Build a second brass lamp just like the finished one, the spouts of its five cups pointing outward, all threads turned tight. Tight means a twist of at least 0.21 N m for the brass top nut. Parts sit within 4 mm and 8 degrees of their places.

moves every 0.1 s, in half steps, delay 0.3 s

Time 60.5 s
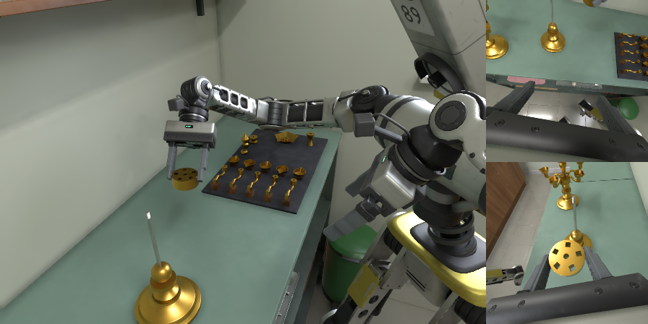C531 R460598395490568427401496510057e511597472 L534586353450582528549500587110e582553269

R470486432
R476498451
R483502470
R492504485
R496500496
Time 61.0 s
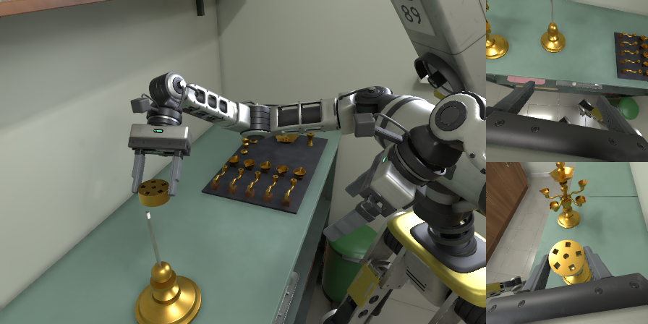C531 R451590372491568427400495508057e502591452 L534586353450582528549500587110e582553269

hold
hold
hold
R502502502
R502510502498500502500
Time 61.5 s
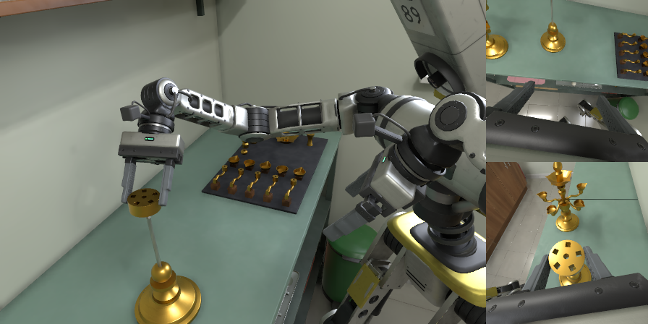C531 R449591368491567426400495508057e502591450 L534586353450582528550500587110e582553269

R502516502
R502518502
R502518500
R502518500
R502518502500500498500
R502516502500500496500
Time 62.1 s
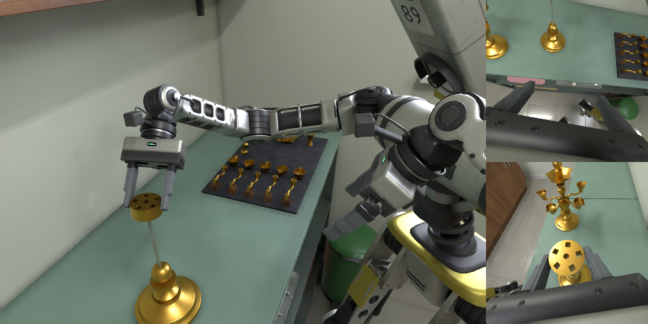C531 R450595369490566426400494508057e503593451 L534586353450582528550500587110e582553269

hold
hold
hold
R502506502502500496500
R502516500505500495500
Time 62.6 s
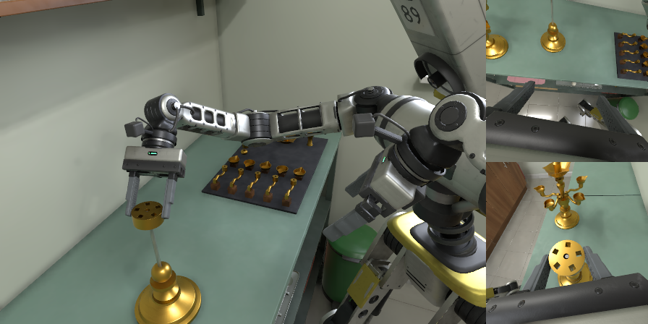C531 R449599369491567426400495508057e503595452 L534586353450582528550500587110e582553269

R502542500505500493500
R500566500503500494500
R500586500
R500592502500500498500
R502588502
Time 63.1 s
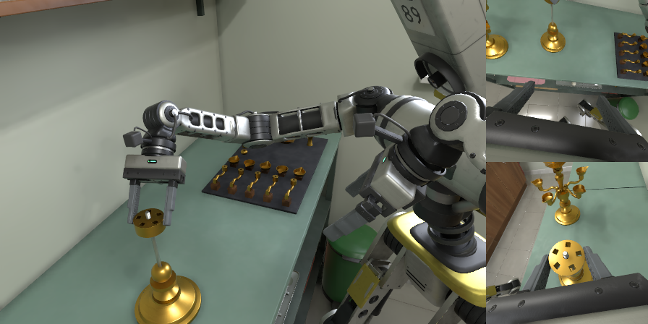C531 R449608369494569428400500508057e504598451 L534586353450582528550500587110e582553269

R500574500
R502546500
R502522500
R500506502
hold
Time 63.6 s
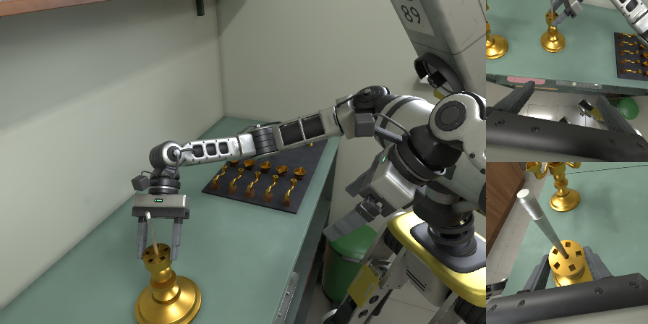C531 R449629369494570428400501508057e507606452 L534586353450582528550500587110e582553269

hold
R500500500500500500510
R500500500500500500509
hold
hold
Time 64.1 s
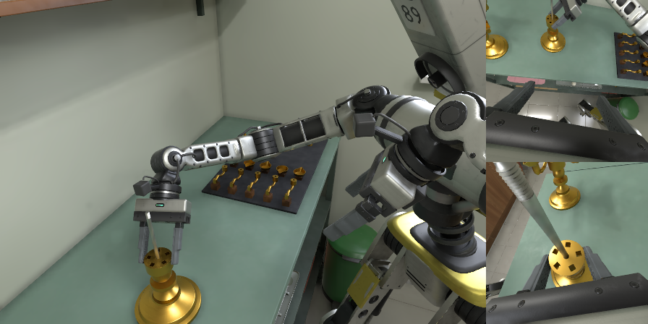C531 R449630369494569428400500508068e508607452 L534586353450582528550500587110e582553269

R502500504
R501496510
R503492523500502500500
R505488539500508500500
R507488561500520500500
R508490582500532500500
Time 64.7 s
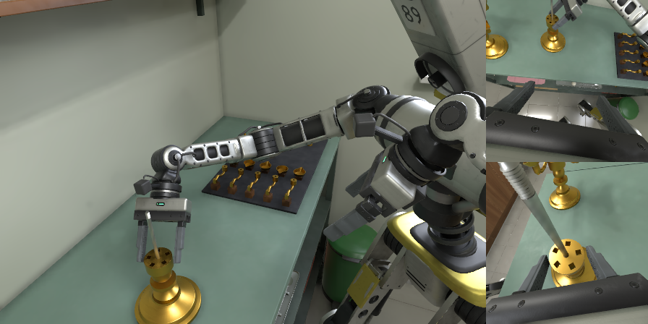C531 R449630370494569428400501508066e508607453 L534586353450582528550500587110e582553269

R510496600500544500500e553504601
R513502612500554500500e566496608
R516504619500560500500
R518506621500562498500
R518506621500564498500
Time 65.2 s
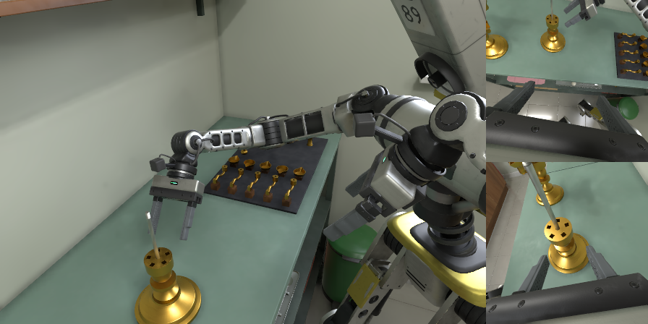C531 R451627388477569432405500532066e516608472 L534586353450582528550500587110e582553269

R518506621500564500500
R520506623500564500500
R521506625500564498500
R521504625500564498500
R523504626500564500500
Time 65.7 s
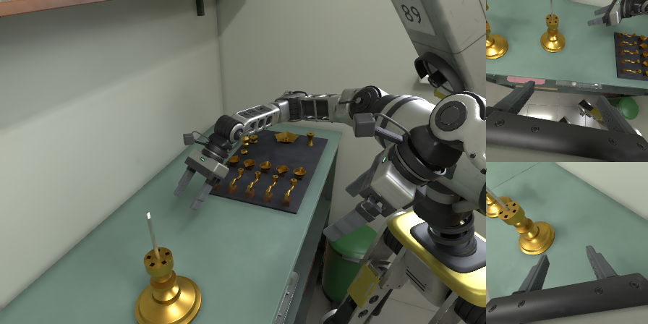C531 R457629424440569459443500582066e539591502 L534586353450582528550500587110e582553269

R525506626498564500500
R525506628498564500500
R527506628500566500500
R533506627500566500500
R544506620500566500500
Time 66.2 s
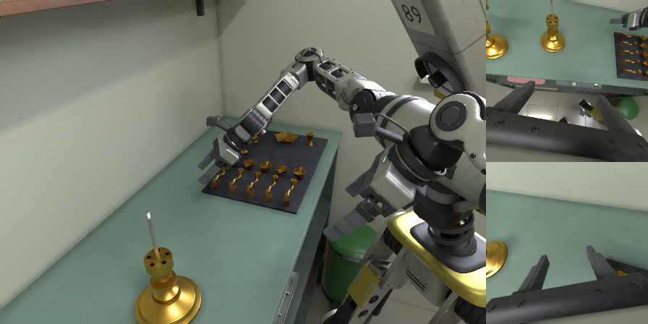C531 R463630458428569499498500600066e550561506 L534586353450582528550500587110e582553269

R560504610500566498500
R575504599500564498500
R588504591500564500500
R597504586500566500500
R601504580500566498500
